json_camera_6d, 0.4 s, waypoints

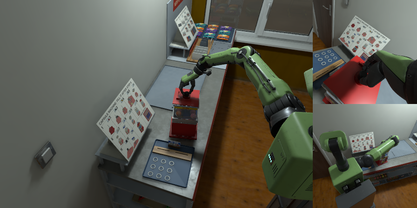R 189 -72 1372, 2 83 56, -100 3 -2, 24, tips 14 30 125, 23 71 125, 8 66 128, -10 43 56. Base. Camera 1210, -2 -74 -67
{"arm": {"position": [0.189, -0.072, 1.372], "rotation": [0.032, 0.560, -0.828, -0.999, 0.032, -0.017], "gripper": 0.024, "thumb": [0.014, 0.030, 0.125], "index": [0.023, 0.071, 0.125], "middle": [0.008, 0.066, 0.128], "ring": [-0.010, 0.043, 0.056]}, "base": [0.000, 0.000, 0.000]}

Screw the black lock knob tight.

{"arm": {"position": [0.188, -0.072, 1.372], "rotation": [0.029, 0.560, -0.828, -0.999, 0.033, -0.013], "gripper": 0.008, "thumb": [0.020, 0.052, 0.118], "index": [0.022, 0.071, 0.125], "middle": [0.006, 0.045, 0.120], "ring": [-0.010, 0.041, 0.056]}, "base": [0.000, 0.000, -0.001]}
